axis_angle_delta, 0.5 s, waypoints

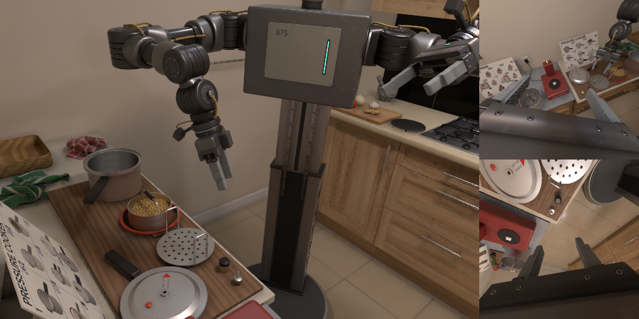R 525 -72 1145, 3 38 -93, -98 -17 -10, 62. L 520 280 1422, 59 -62 -51, -80 -52 -30, 110. Base. Camera 1240 214 1584, -84 -30 -45, -35 93 5

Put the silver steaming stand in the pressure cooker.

right position: 0.7 -4.4 -11.9; rotation: -0.44 0.26 -0.86 35.1
left position: 0.0 0.0 0.0
